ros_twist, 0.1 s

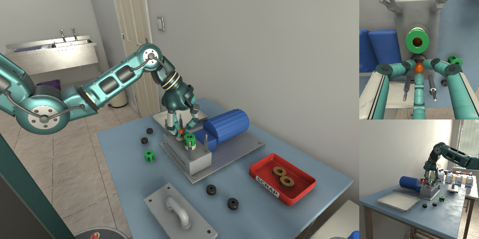R 406 343 93, 0 0 -100, -95 -31 0, 17, tips 0 -16 152, 14 8 152, -15 9 152. Base. Camera 590 -107 435, -32 79 -52, 94 34 -6

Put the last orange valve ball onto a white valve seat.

twist: {linear: {x: 0.001, y: -0.001, z: -0.011}, angular: {x: 0.00, y: 0.00, z: 0.00}}
gripper: {position: 0.003}
thumb: {thumb_x: 0.000, thumb_y: 0.000, thumb_z: 0.000}
index: {index_x: 0.000, index_y: 0.000, index_z: 0.000}
middle: {middle_x: 0.000, middle_y: 0.000, middle_z: 0.000}
cmd_vel: {linear: {x: 0.000, y: 0.000}, angular: {z: 0.00}}
